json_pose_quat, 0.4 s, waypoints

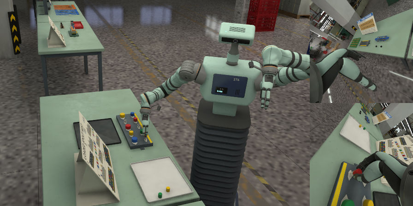R 258 -437 69, 0 0 -100, 99 11 0, 13, tips 13 23 105, 18 49 106, 4 48 105. L 523 121 483, 0 0 -100, -100 0 0, 81, tips 13 10 103, 18 -89 104, 3 -90 105. Base. Camera 1806 -103 1056, -88 -16 -44, -20 98 4
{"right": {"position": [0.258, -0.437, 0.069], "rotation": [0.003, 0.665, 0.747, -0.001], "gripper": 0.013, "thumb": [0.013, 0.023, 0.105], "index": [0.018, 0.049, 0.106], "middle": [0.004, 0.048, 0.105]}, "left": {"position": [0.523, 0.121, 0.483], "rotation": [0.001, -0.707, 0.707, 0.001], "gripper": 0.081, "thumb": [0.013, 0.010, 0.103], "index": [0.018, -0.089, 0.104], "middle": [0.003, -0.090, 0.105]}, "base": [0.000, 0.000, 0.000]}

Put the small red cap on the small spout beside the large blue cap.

{"right": {"position": [0.258, -0.435, 0.066], "rotation": [0.001, 0.664, 0.748, 0.001], "gripper": 0.000, "thumb": [0.012, 0.029, 0.104], "index": [0.018, 0.045, 0.104], "middle": [0.004, 0.046, 0.104]}, "left": {"position": [0.523, 0.121, 0.484], "rotation": [0.000, -0.707, 0.707, 0.001]}}
